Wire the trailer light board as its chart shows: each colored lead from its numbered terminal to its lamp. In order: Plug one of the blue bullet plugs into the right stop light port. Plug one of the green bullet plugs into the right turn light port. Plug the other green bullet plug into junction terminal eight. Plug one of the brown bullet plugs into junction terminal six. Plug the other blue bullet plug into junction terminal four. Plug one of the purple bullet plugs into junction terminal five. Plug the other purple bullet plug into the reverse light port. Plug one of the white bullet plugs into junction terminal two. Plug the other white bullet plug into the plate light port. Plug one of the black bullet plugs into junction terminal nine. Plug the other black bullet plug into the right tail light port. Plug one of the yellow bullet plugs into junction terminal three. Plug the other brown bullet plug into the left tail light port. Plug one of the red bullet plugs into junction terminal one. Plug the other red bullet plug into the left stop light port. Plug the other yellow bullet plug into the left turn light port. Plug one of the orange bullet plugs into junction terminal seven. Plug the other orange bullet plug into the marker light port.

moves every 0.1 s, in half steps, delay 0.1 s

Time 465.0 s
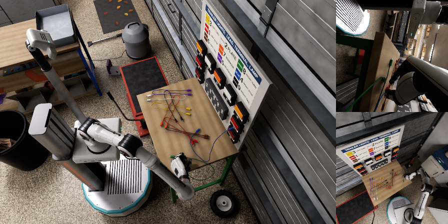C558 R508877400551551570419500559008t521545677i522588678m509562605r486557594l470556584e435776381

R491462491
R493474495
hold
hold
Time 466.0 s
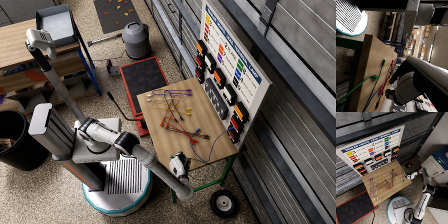C558 R507869398550550570419500559008t521545677i522588678m509562605r486557594l470556584e432771381

hold
R497498499500498500500
R495494498497494504500
R492490497495490507500
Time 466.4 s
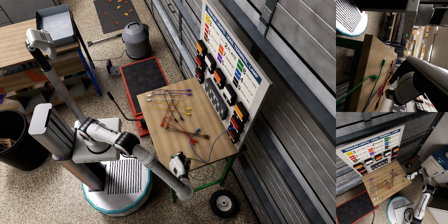C558 R507869398549551571418500558008t521545677i522588678m509562605r486557594l470556584e432772381

R490488498490486511500
R490488498489482514500
R493488499487478515500
R492490497485476516500
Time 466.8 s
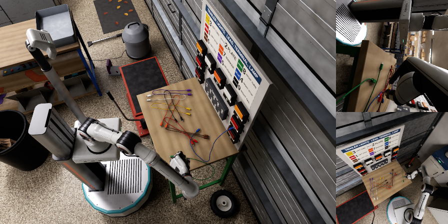C558 R504867397536560572412496548008t521545677i522588678m509562605r486557594l470556584e434773383

R493496499487478515500
R494504501489480514500
R496508502491482513500
R499510503494486510500
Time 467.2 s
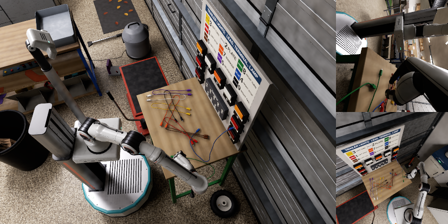C558 R502868396517569570406489534008t521545677i522588678m509562605r486557594l470556584e439779386

R501520502495492504500
R499526503
R498516501500500500500
hold
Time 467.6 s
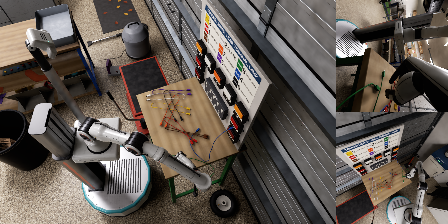C558 R502872397511572569405487529008t521545677i522588678m509562605r486557594l470556584e442785387

hold
R498498501
R498500501
R498510501506500495500
R500520500514500487500
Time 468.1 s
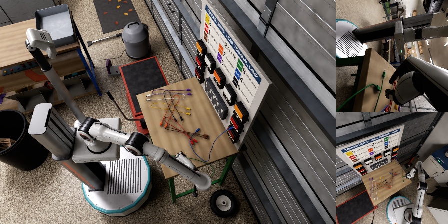C558 R502873396511572569405487529008t521545677i522588678m509562605r486557594l470556584e442786387

R499526498518500482500
R499526498520502481500
R499524498520502481500
R501522497518500482500
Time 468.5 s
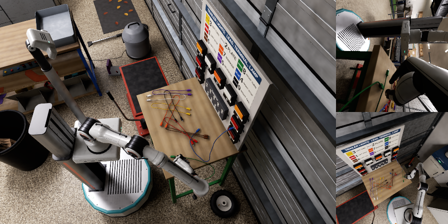C558 R503877397518561577404494528008t521545677i522588678m509562605r486557594l470556584e442789384

R500520500512500488500
R500520500506502495500
R498518501
R498514501499500498500
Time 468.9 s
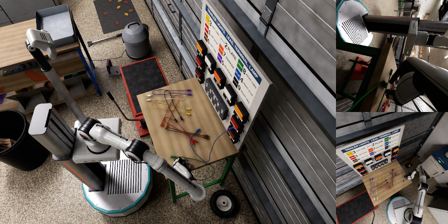C558 R503882397524551583404499528008t521545677i522588678m509562605r486557594l470556584e442795381

R500510500499500498500
R498506501
R498502501
hold
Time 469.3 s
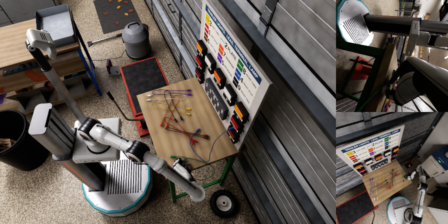C558 R503885396524550583404500528008t521545677i522588678m509562605r486557594l470556584e442797381

hold
R499500503t500505500i500495500
R498502501
Rt500505500i500495500
Rt500504500i501494500
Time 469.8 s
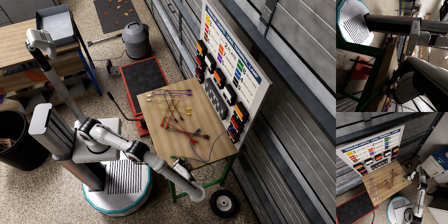C558 R503885397524550583404500528003t521549677i522586679m509562606r486557594l470556584e442797381

Rt500504500i501493500
Rt500504500i501492499
Rt500503499i501493498
R499502503t501510496i502485495m500500497r500500497l501500498
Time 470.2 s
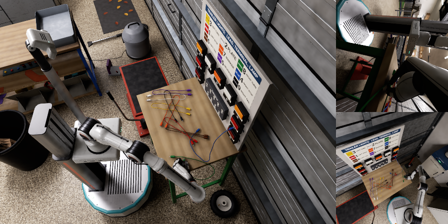C558 R503885396524550583404500528000t521552677i522584680m509562606r486557594l470556584e442797381

Rt502518494i504478492m500499495r500500496l501501496
Rt502520493i504475491r500500496
Rm500500495r500500496l501501496
Rm500500495r500500496l501501497
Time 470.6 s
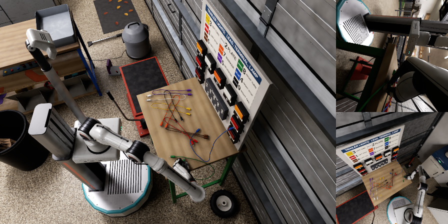C558 R503885397524550583404500528000t521554676i522583679m509561601r486557590l470556581e442797381

Rr500500496l501501497
Rm500500496r500501496l500501497
Rm500500496r500501496l500500497
Rm500500496r499501496l500501497
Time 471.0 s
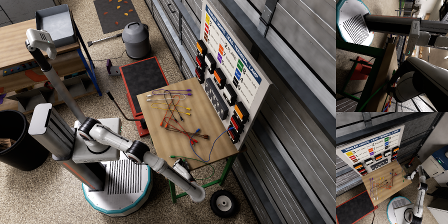C558 R503885397524550583404500528000t521554676i522582679m509562596r486558585l470558577e442797381

Rm500500496r499501496l500501497
hold
R501496502t503523491i506471488m500501497r500502498l500501498
R501480502t503525490i506469487m500502498
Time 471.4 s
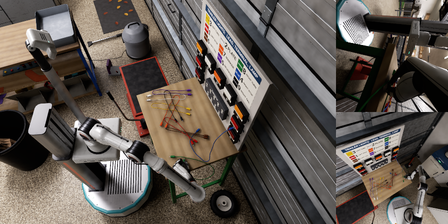C558 R503885397524550583404500528000t521554676i522582679m509562592r486559581l469559573e442797381

R498462501t503526490i505468486m500502498r500502499
R496444502499502498500i500470487
R495420504500506500500t504519494i505477492m500501499r499502499l500500499
R495402507500512500500t504516495i504479493
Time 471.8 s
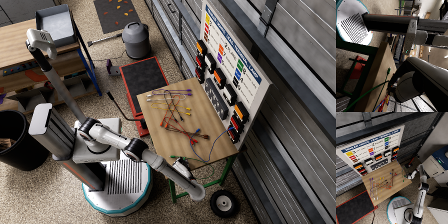C558 R503875397526550582404500530000t520554676i522582679m509564589r486560580l469559572e441790381

R494392510500516500500t503520493i504476491
R492388511500520500500t503523491i503474489l501500500
R491388513503524501500t503526490i504471488
R491388513503526501500t504528489i506469487
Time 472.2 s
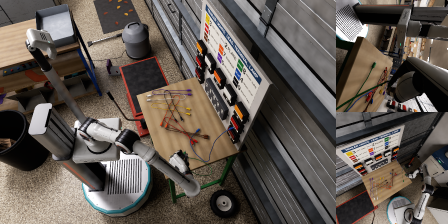C558 R504853398537551577410501543000t520554676i522581679m509565589r485562579l469560572e433770384

R493390512503524501500
R495388513503524501500t503527489
R502392514502524499500
R519396520502524499500
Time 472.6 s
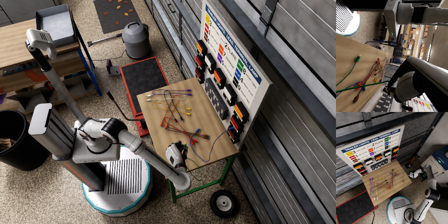C558 R504829400552552568420501560000t520554676i522581679m509565589r485562579l469560572e420751389

R538406528503524501500
R560428538503524501500
R578448542502524499500
R590462543501526497500
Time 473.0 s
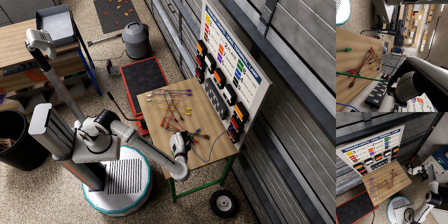C558 R515811406563552557433500574000t520554676i522581679m509565589r485562579l469560572e413742396

R592470544501526497500
R592474544501528497500
R592474544499528498500
R592472542499528498500t502527489
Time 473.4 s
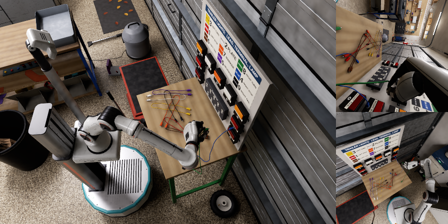C558 R536805415573552544448499586000t520554676i522581679m509565589r485562579l469560572e416743400

R589476541498524496500
R583480538500520496500
R573484531501516497500
R563488525501510497500
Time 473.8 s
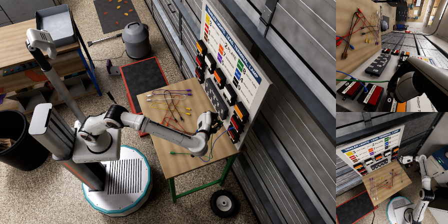C558 R556801423579553532462500593000t519554676i522581679m509565589r485562579l469560572e422746405

R554492520
R544498517
R533502513498502496500
hold
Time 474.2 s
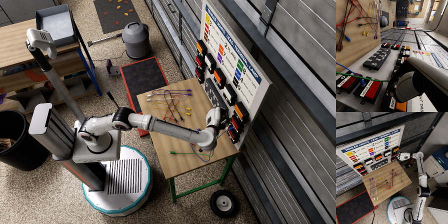C558 R567800427580553530465500594000t519554676i522581679m509565589r485562579l469560572e430753406

R501498502
Rt501526490i505470487
Rt500519493i504477491
Rt499512496i499485495m500500499r500500499
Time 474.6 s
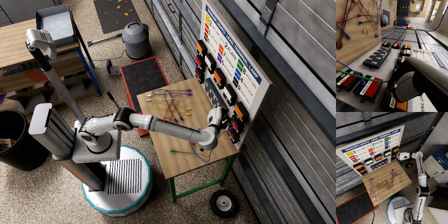C558 R568800428580552529465501594000t516556675i532578679m509565589r485562579l469560572e431755406

Rt509510498i492493497
Rt514512498i499488496
Rt513512498i501488496m500500501
Rt510514496
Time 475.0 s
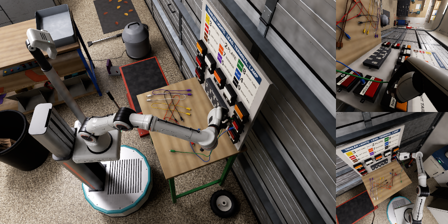C558 R569800428580552529465501594000t514553676i523580679m509565588r486562579l469560572e431754406

hold
R498498501
hold
hold
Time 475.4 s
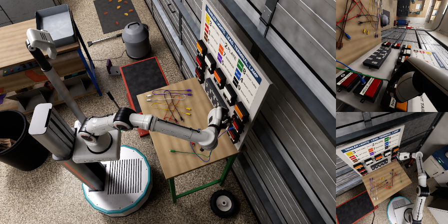C558 R569800428580552529465501594000t518552676i523581679m509565589r486562579l469560572e431755406

R504496503502502499500
R509494505502504499500
R510494506502506499500
R507496505
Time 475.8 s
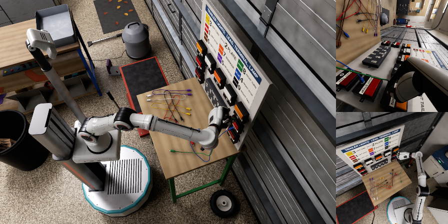C558 R570799428581551528467500594000t518552676i523581679m509565589r486562579l469560572e431755406

R506496504
R505498502
R505498502
R504498503
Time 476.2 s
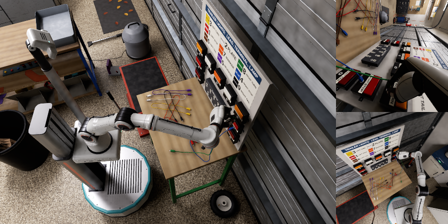C558 R572799429581551527468500595000t518552676i523581679m509565589r486562579l469560572e432756407

R503496501
R503496501
hold
hold
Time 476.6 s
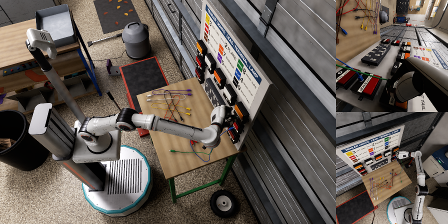C558 R573799430581551527468500595000t518552676i523581679m509565589r486562579l469560572e434757407

Rt505516495i502487496r500500501
hold
hold
R499500503
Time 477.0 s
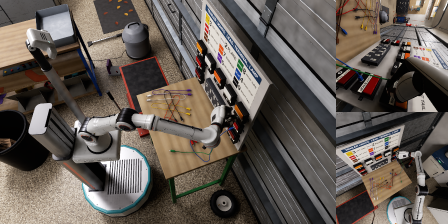C558 R573799430582551527468500595000t518553676i523581679m509565589r486561580l469560572e433757407

R502502504
R506504504t505517495i502485495m500499500r500500499
R509504505t504519493i502482493
R510504506t504522492i503479492
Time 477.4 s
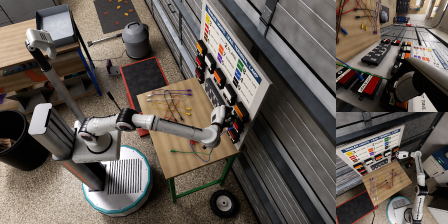C558 R574800430582551527468500595000t520553676i523582679m509564589r486561579l469559572e434758407

R509500505t503524491i503476491
R512500506t504526490i505473489
R512500507t504529489i505470488
hold
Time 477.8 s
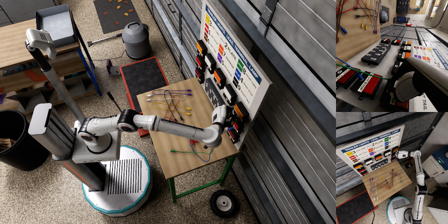C558 R575800430581551527468500595000t520554676i525582679m509564589r486561579l469559572e436760407

Rt504528489
hold
hold
hold
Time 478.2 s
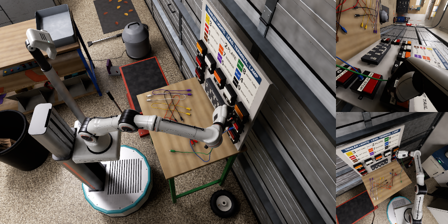C558 R576800430582551527469500595000t517556675i527582679m509564589r486561579l469559572e436761407

R499500503
R496500502t508526489
R495500503
R494500501
